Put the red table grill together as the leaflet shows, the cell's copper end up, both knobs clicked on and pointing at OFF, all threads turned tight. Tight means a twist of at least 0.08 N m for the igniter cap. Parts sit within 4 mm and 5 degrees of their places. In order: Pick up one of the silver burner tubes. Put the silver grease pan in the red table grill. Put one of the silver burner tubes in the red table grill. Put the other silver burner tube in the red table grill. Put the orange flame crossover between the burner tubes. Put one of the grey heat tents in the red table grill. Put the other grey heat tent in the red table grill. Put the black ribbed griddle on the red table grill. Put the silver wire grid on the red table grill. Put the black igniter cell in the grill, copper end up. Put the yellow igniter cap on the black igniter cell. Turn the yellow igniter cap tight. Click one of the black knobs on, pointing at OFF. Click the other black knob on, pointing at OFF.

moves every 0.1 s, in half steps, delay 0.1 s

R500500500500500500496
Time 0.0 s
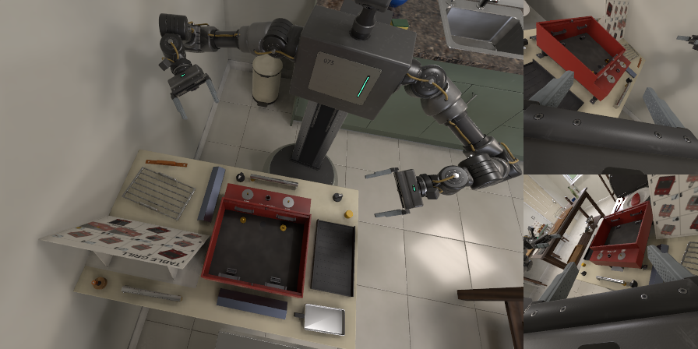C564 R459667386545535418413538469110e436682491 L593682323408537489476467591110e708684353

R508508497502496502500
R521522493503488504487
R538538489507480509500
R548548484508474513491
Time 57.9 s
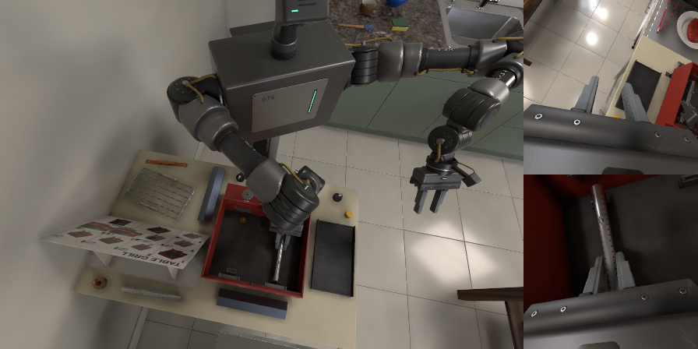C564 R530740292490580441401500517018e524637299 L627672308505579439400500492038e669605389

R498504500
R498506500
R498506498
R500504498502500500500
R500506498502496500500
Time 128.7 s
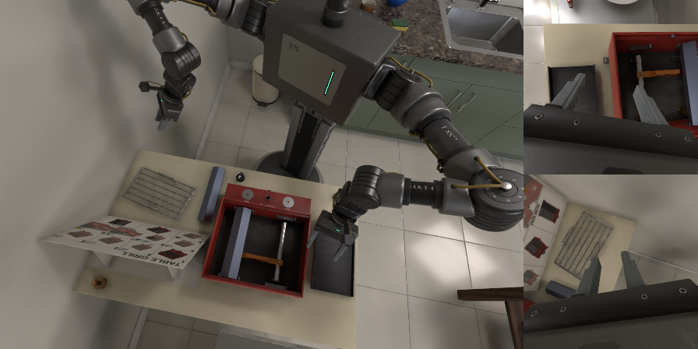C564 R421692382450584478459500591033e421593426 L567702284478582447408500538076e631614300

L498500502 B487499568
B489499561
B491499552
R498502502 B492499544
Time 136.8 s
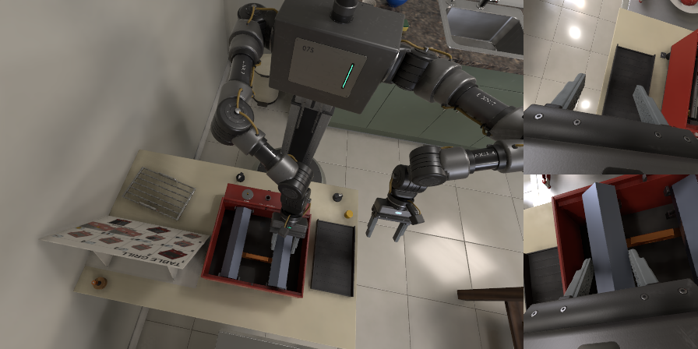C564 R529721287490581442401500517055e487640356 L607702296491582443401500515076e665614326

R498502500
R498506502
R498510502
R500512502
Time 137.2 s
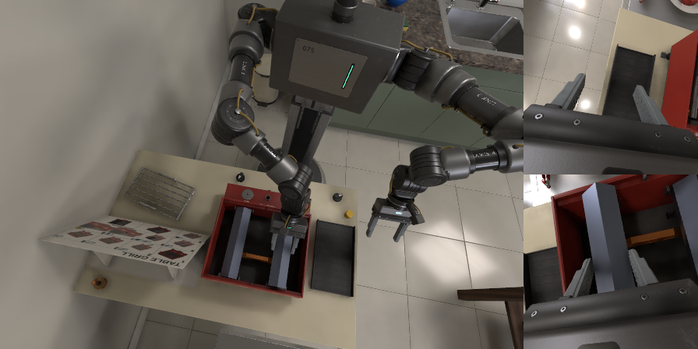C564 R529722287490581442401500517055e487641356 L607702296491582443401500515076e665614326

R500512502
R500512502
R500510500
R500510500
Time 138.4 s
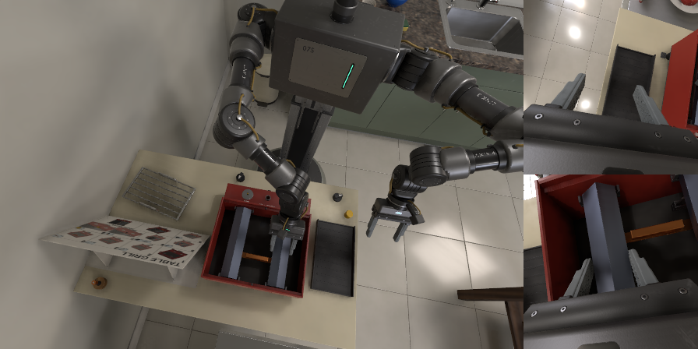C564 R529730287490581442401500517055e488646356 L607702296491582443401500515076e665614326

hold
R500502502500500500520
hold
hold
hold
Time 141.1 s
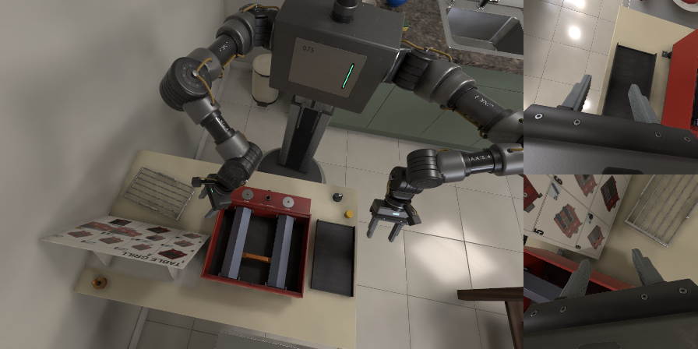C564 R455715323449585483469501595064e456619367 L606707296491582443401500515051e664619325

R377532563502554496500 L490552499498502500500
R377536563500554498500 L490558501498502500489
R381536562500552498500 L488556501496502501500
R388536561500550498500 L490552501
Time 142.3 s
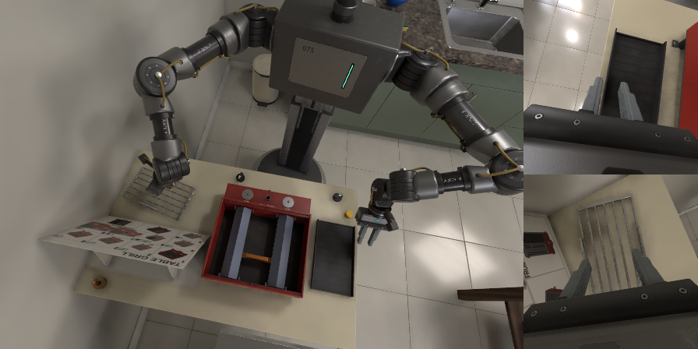C564 R412728346454587518536500593064e434631380 L602726295490580440401500517026e661635322

hold
L499514492
L498532482
L498552469e502534502
L497564461
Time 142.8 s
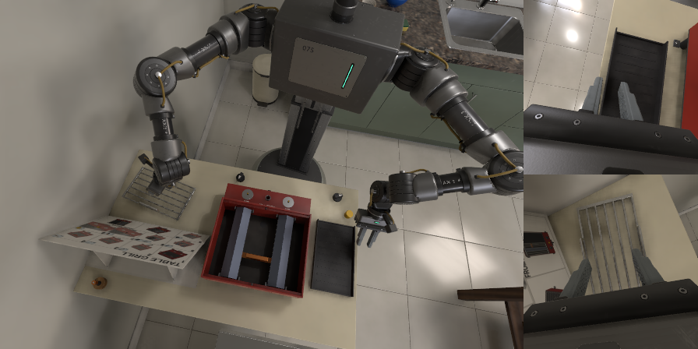C564 R411728347454587518535500594064e434631380 L602730293490580441401501517026e661639322

L495572459e503560506
L495574463e503566508
L497566473
L498558482
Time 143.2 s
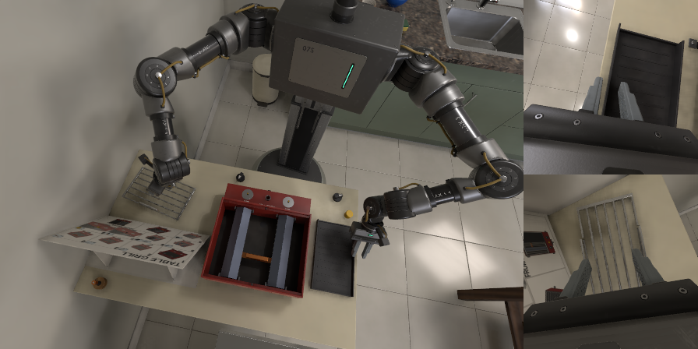C564 R412728346453587518535500594064e434631380 L601744285490580441401501517026e661650323

L499546492
L499536496
L498520500
hold
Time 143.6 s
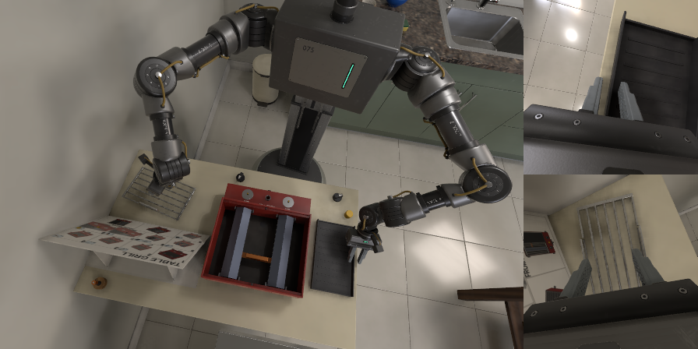C564 R412728346454587518535500594064e434631380 L601753283490580440401501517026e659655323

L500500502
L500500502500500500474
hold
hold
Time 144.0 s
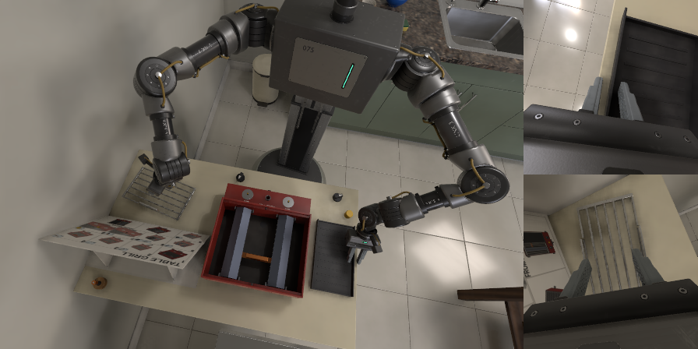C564 R412728346454587518535500594064e434631380 L601753284490580441401501517021e659655323

hold
hold
hold
L500498500500500500500
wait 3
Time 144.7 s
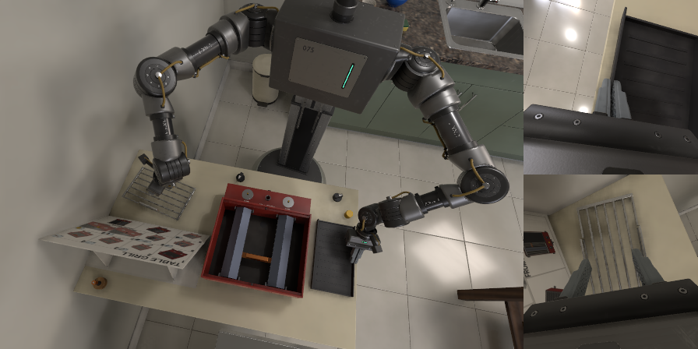C564 R412728346454587518535500594064e434631380 L601753284490580441401500517003e659655323

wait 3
L500476500
L500450500
L496416500
L494390501e517432496
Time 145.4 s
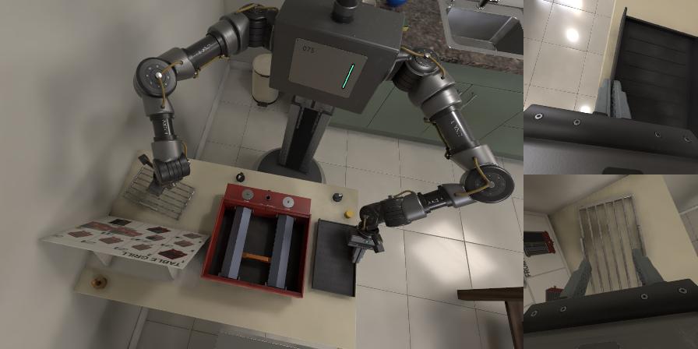C564 R412728346453587518535500594064e434631380 L601746284491580441402502517004e661650323

L486366502e503414492
L471358503e484406486
L443372503e449416475
L413392505e411426469
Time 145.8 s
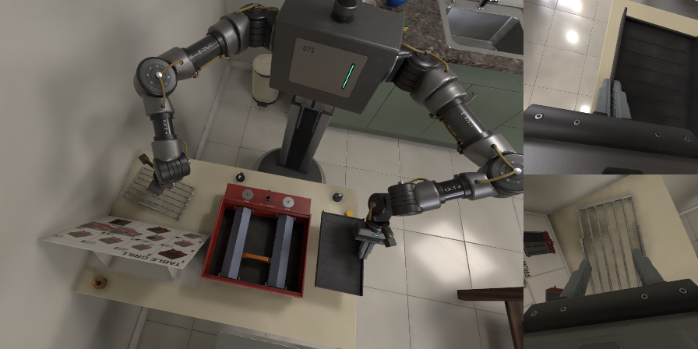C564 R412728346453587518535500594064e434631380 L596721284491580441402501517004e657634320

L382418508e379442467
L364440509e357456470
L353462512e345468481
L351476514e343464495
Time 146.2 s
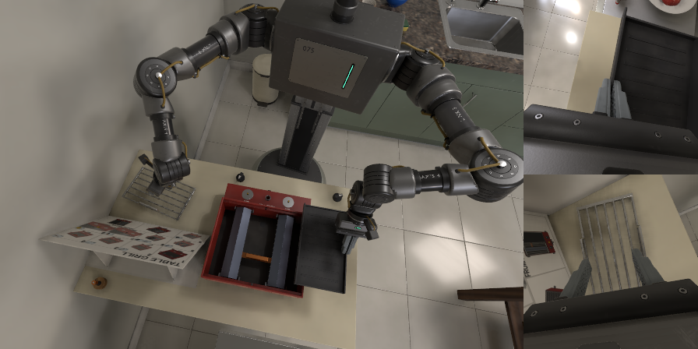C564 R411728346454587518535500594064e434631380 L572709286492580441401502516004e630624314

L351490514e344474507
L351494512e359492515
L353504514e370514522
L355508514e375526529
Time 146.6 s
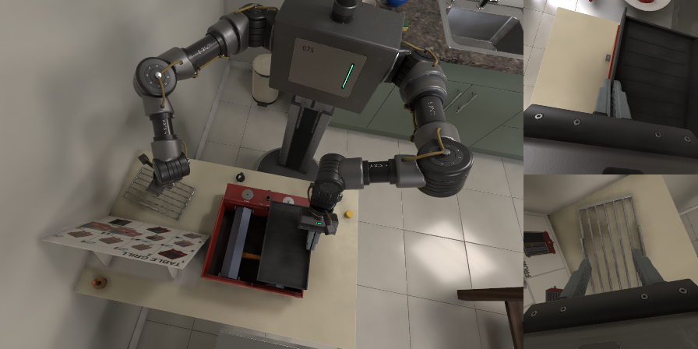C564 R411728346454587518535500594064e434631380 L543709288492580441401502516004e599622317

R500498500 L357512513e380528538
L366514512e388532543
L384512512e406530543
L406512509e427526539
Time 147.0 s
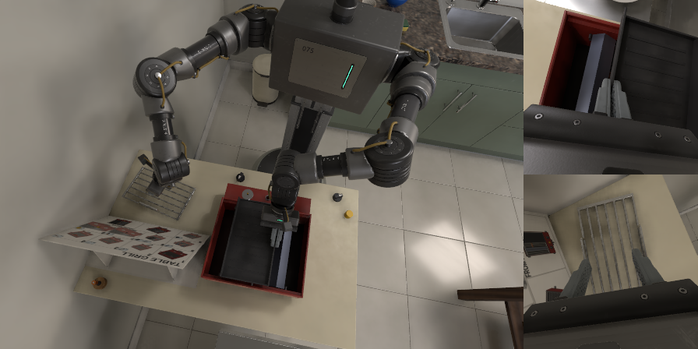C564 R411728346454587518535500594064e434631380 L516712290492580441401502516004e575629326

L441518505e459530525
L469522502
L490516501
hold
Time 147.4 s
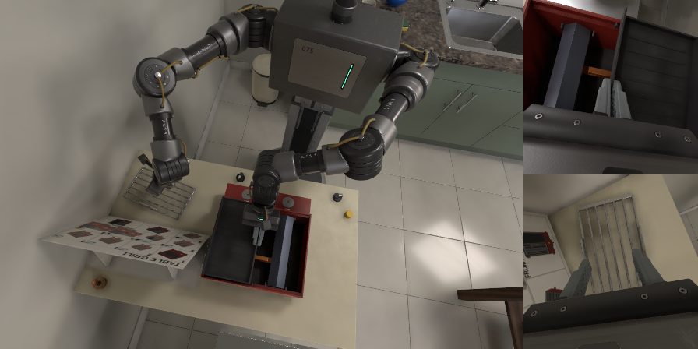C564 R411728346454587518535500594064e434631380 L507717291491580441401502517004e568634331

R502498502
L502496502500500504500
hold
L500496500501500506500
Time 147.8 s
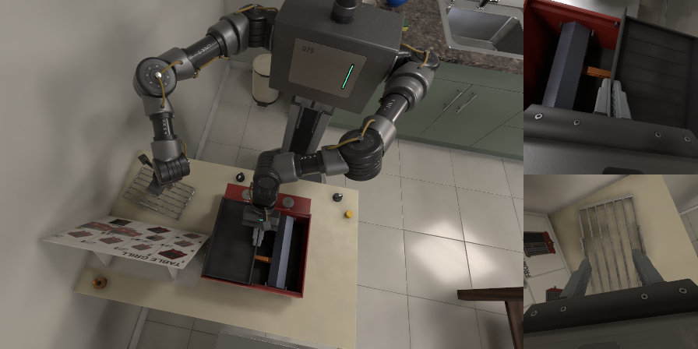C564 R411728346454587518535500594064e434631380 L508717291491580440401502517004e568634331

hold
hold
hold
L502496502498500504500
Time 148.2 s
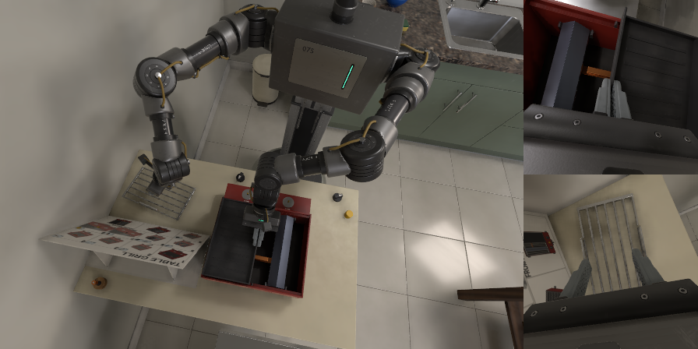C564 R411728346454587518535500594064e434631380 L508717291490580441401500517004e569634330

L500500504495500507500
L500506502
L502508502
L502508500
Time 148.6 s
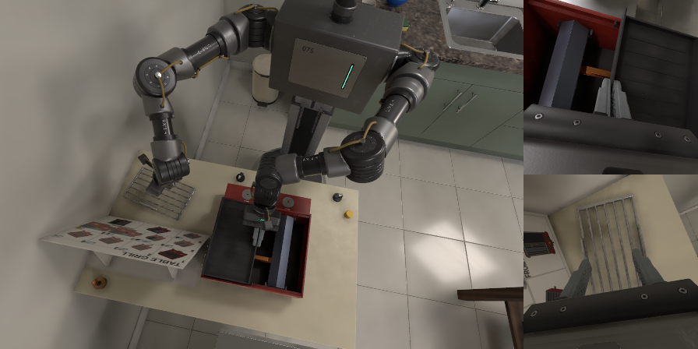C564 R411728346454587518535500594064e434631380 L508718291488579439401499517004e570635330

L500506502
L500506502
L500506504500500504500
L500506502
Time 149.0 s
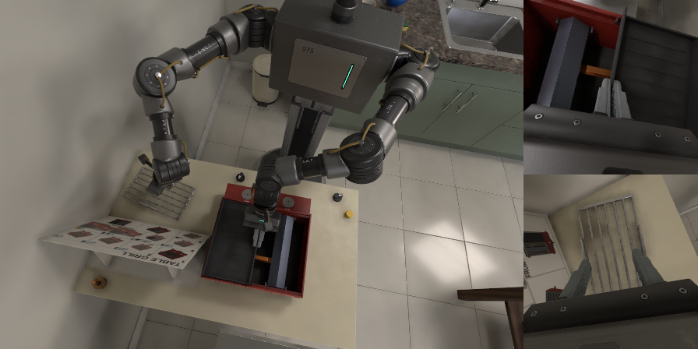C564 R411728346454587518535500594064e434631380 L508720291488579439401499517004e570637330

hold
hold
hold
L500500500498500500521
hold
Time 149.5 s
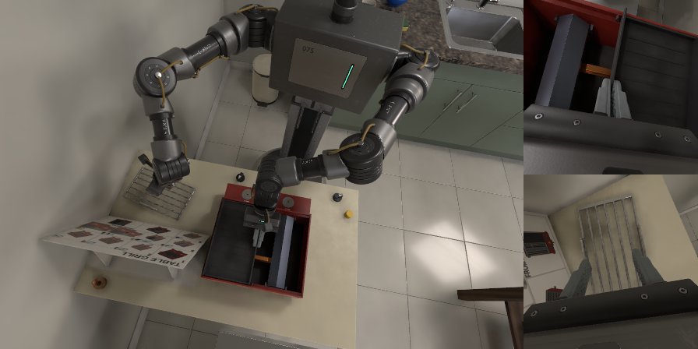C564 R411728346454587518535500594064e434631380 L508721291489579440401499517004e569637330

hold
hold
hold
hold
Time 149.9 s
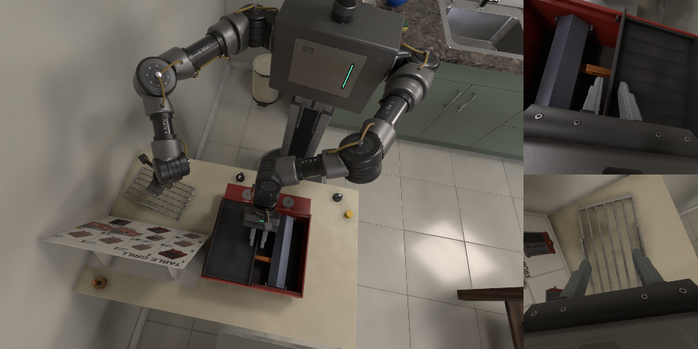C564 R411728346454587518535500594064e434631380 L508721291488579439401499517025e569637330

hold
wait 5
R492516503
R483536506
R472560511 L500500502
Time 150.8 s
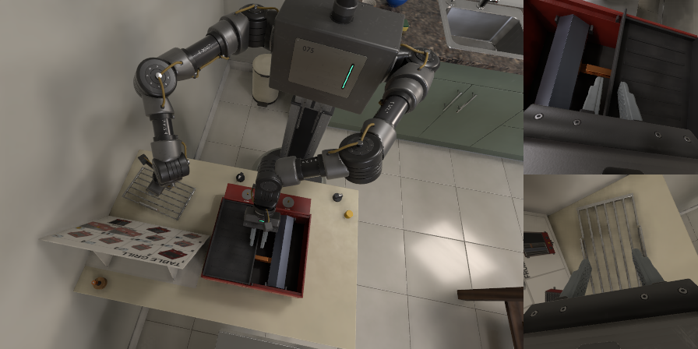C564 R410731347454587518535500593064e434633380 L508721291488579439401499517025e569637330

R469572510
R471574508e497562508
R479568507e499566506
R489560505e501562508 L502500500
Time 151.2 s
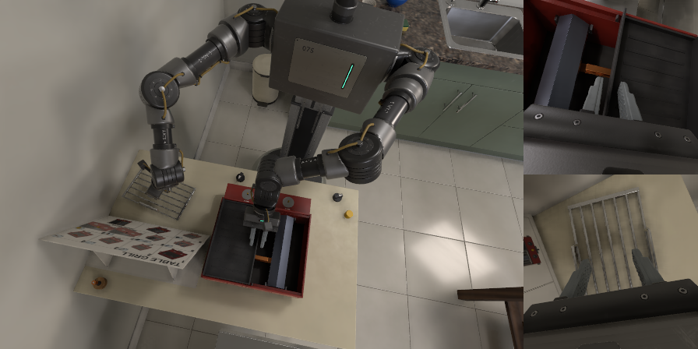C564 R404745349454587518536499593064e434645381 L507721291488579439401499517025e569637330

R496552503
R500544500
R500534500
R500520500
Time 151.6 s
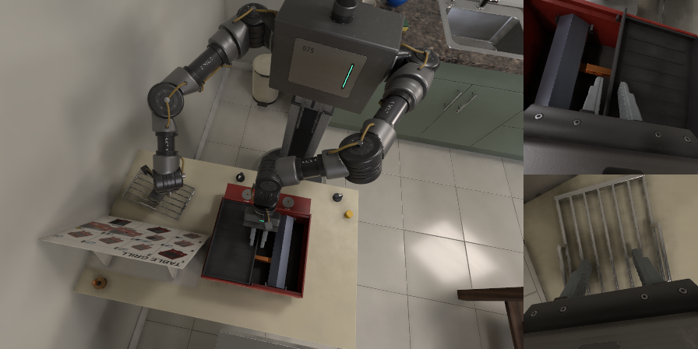C564 R404754349454587518535499593064e436654381 L508721291488579439401499517025e569637330

hold
hold
R500502500500502500460
R500502500500502500460
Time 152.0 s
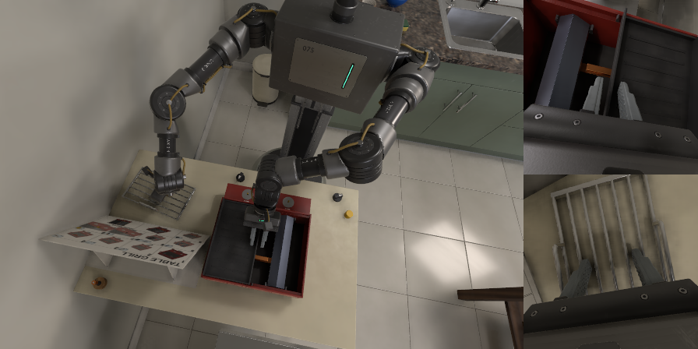C564 R404755349453587518536500593064e436654381 L508721291488579439401499517025e569637330

R500502500500500500460
R500502500500500500460
R500502502500500500490
R500502502500500500490
R500502500500500500490
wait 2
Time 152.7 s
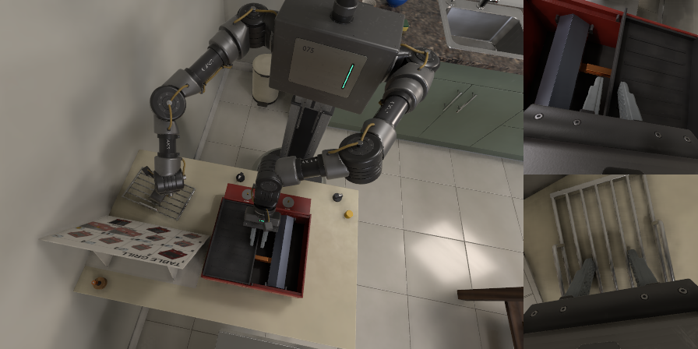C564 R404755349453587518536500593054e436654381 L508721291488579439401499517025e569637330

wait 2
R504482499500498500500 L500480498
R511460495500496500500 L502460500
R526428487500488500500 L508440501
R547404480500482500500 L522440505
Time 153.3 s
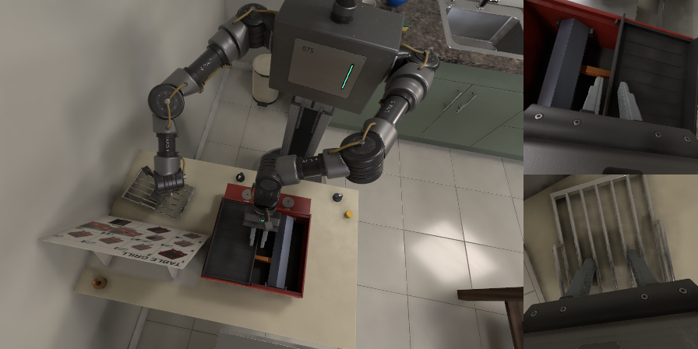C564 R405751348453587517534500594054e434649382 L508716291488579439401499517025e571633329

R568388468500474500500 L552448506
R580386459500470500500e510412485 L582464508504498500500e564448470
R588388455500466500500e525402477 L612472508504498499500e583440466
R592390453500464500500e540396473 L630474508506498499500e592422471
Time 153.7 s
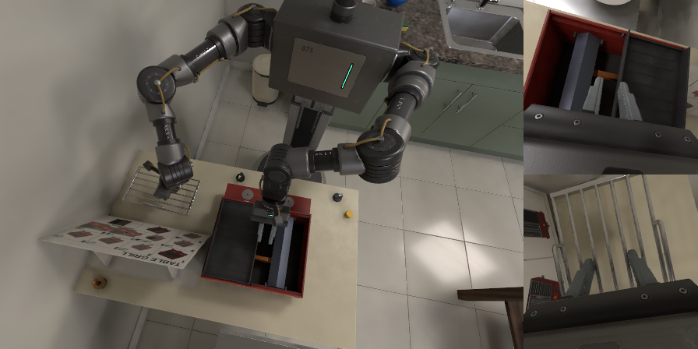C564 R418731342451587508516500599054e435632380 L518707292489579440401498516025e582623324

R596394454500462500500e546404473 L640478511506500499500e606432473
R599398452500460500500e556404475 L641476514506500497500
R603404450500458502500e562412475 L641476516506498497500
R609412447500456502500e565426476 L639476513506498497500
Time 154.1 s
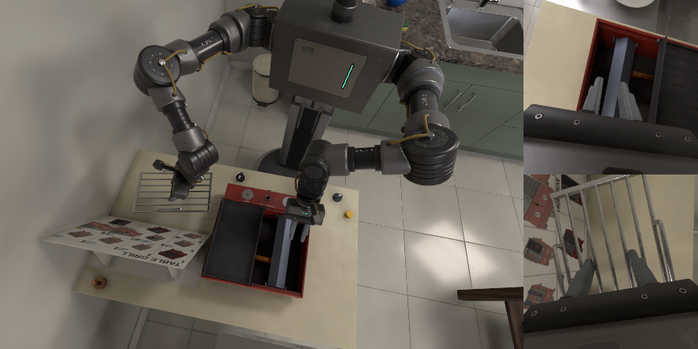C564 R436711332451587495490500599054e445613375 L545702294490581443401499516025e604611319

R614422446500456500500e563440480 L640476511506498499500
R620432442500454500500e565450480 L640476511506500499500
R624442441500450500500e569460476 L641476514506498497500
R630456440500448500500e572470475 L641476516506498497500
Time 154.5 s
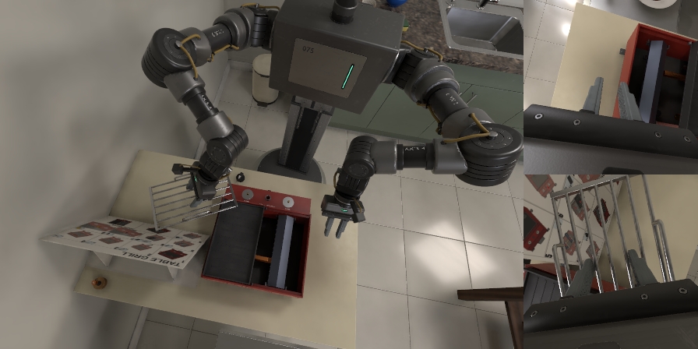C564 R458697321455587480459500591054e457603371 L572697296490583446401499516025e631606319

R633474438500448500500e572484475 L639476513506498497500
R635488436500448500500e576496471 L635476513506500499500
R637506436498448500500e574512469 L620480511504500499500
R634520440498448500500e564530468 L599482510504500499500
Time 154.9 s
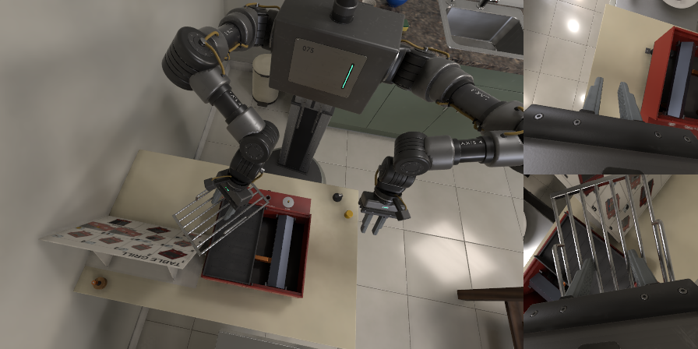C564 R485693308464587465429499571054e472602365 L599693298492586449401500515025e661606327

R628538443498450500500e562546467 L572488507
R622550445500452498500e564550470 L546490506502498498500
R618564446498454498500e568556472 L522496503
R611568449498456498500
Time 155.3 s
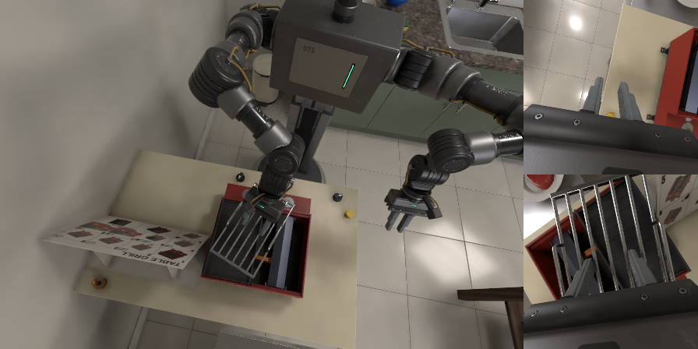C564 R510701296479587456409499542054e485612359 L612690300493586450401500515025e673607334

R596570457498462500500e549578478
R577562467498470500500
R547552482498482500500
R523538491498492500500
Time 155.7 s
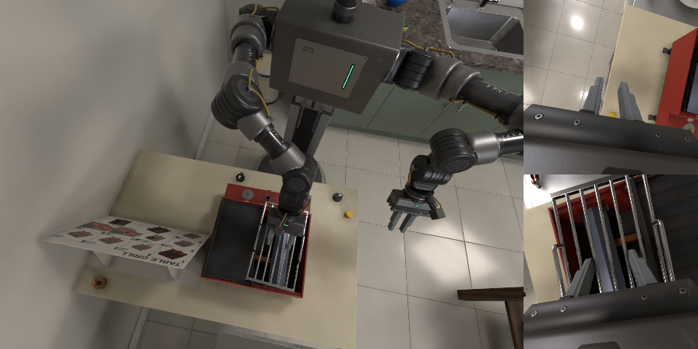C564 R528715288490587451402500519054e494625355 L613690299493587450401500515025e673607334

R506520499
hold
R498496502500500500500
hold
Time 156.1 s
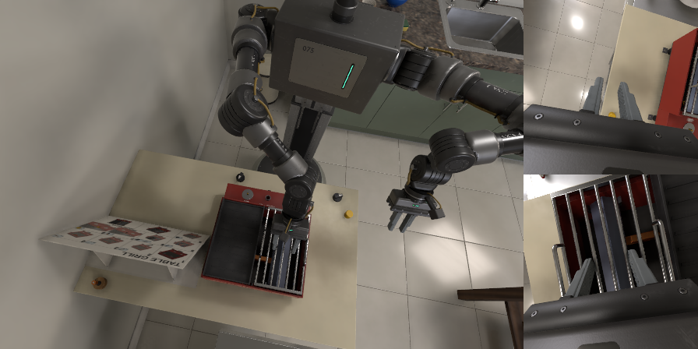C564 R530719287491587451401500517054e495627355 L613690299493587450401500514025e673607333

hold
R498498502
R498502502
R498506502498500498500
R498506502
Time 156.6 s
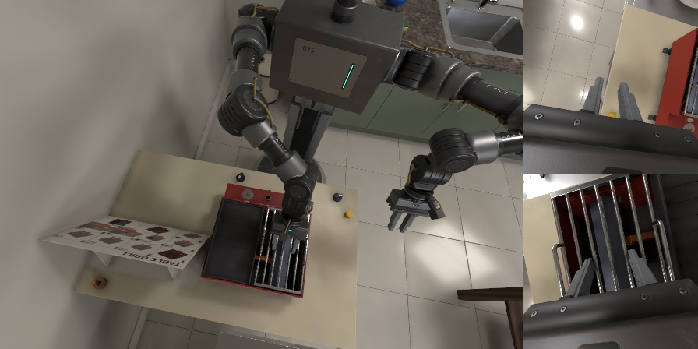C564 R530720287492587451401500517054e494628355 L613690299493587450401500514025e673607333

R498506502e490516499
R500506502e492522497
R500508502e494520497
R502506502
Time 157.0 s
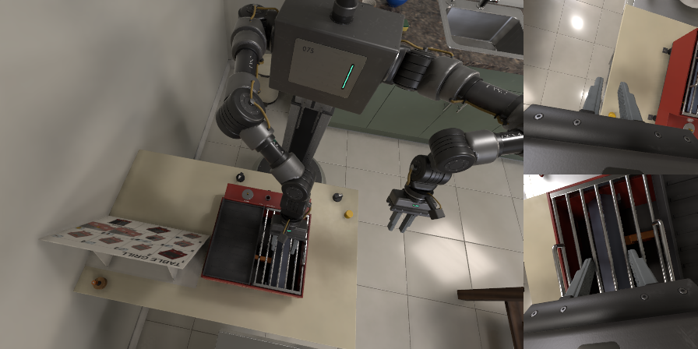C564 R529722287492587451401501517054e493632355 L613690299493587450401500514025e673607333

R502506502
hold
hold
hold
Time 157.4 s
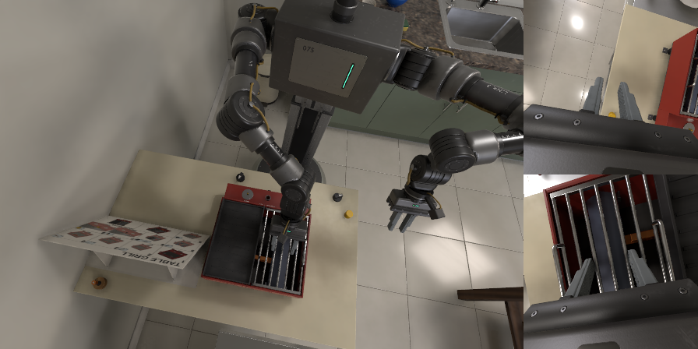C564 R529723287492587451401500517054e493633355 L613690299493587450401500514025e673607333

R500500502500500500510
R500500502500500500509 L500498502
hold
hold
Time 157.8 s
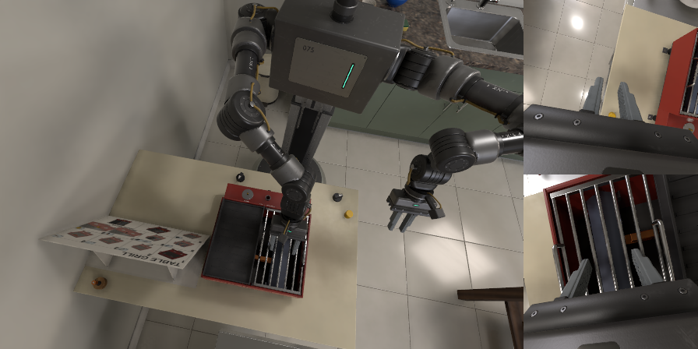C564 R530723287492586450401500517064e493633355 L613690300493586450401500514025e673607333

L500500500
hold
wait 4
R500478500
R498454502500502500496
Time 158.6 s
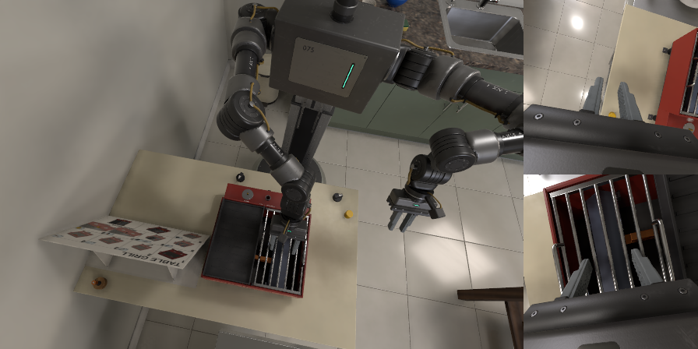C564 R530722287492587451401500517063e493632355 L613690299493587450401500514025e673607333

R494430513500508500500
R488420533502518498487
R478412560504534499500
R469406585508548499490e498414516
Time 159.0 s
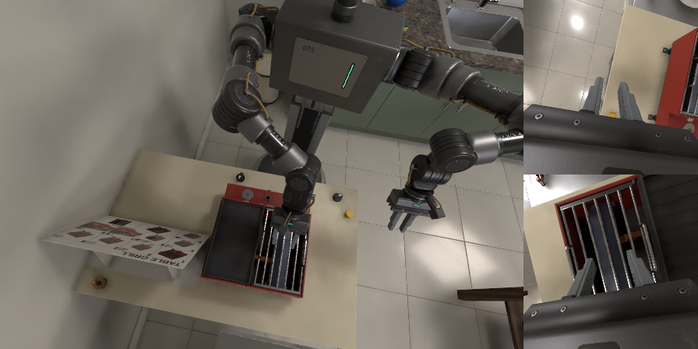C564 R527707293487587453404501528050e490621356 L613690299493587450401500514025e673607333

R465402600508556497500e513386526
R463402604508560497500e523366539
R466412597508556499500e529372546
R470426583506548499500e528388548
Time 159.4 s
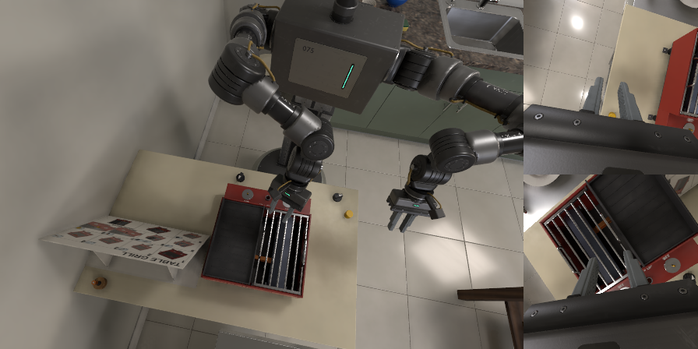C564 R521689312473589464421501561040e493598363 L613690300493586450401500514025e673608334

R478446560506534499500e515422538
R485464540504524499497
R491482521504512499497
R495494507502506500497
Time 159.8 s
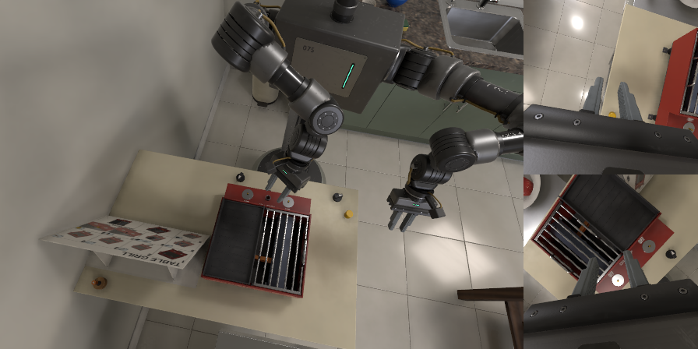C564 R518680322469591471433501574037e494587368 L613690300493586450401500514025e673607334

hold
hold
hold
hold
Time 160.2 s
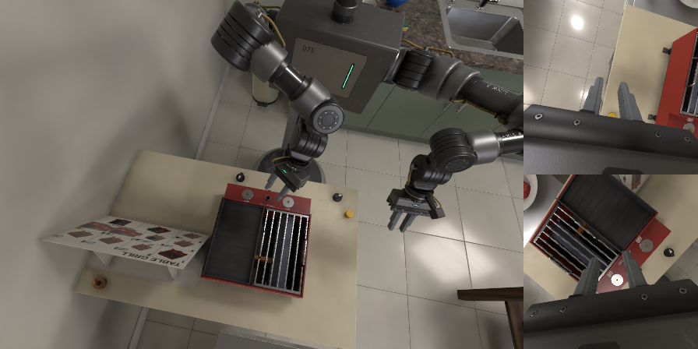C564 R518680322468591472434500575037e495587368 L613690300493586450401500514025e673607334

hold
B500500498
B500500491
B500500479
B500500468
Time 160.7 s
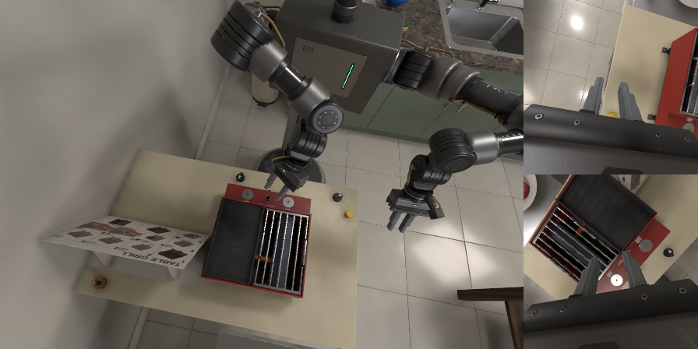C564 R516680322468591472435500576037e493587370 L611690299492586450401500516025e670607331

R494500501 L494498499 B500500458
B500500449
B500500440
R498500502 L498500502 B500500434
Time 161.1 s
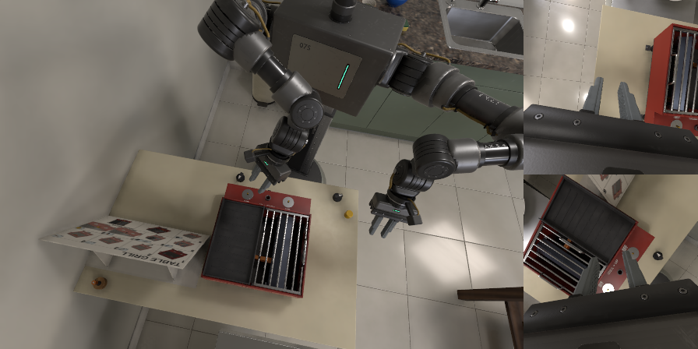C564 R500680330464591477446500584037e482587382 L591690294486586452404500529025e653607317

L498500502500502500500 B500500427
B500500422
B500500421
B500500419
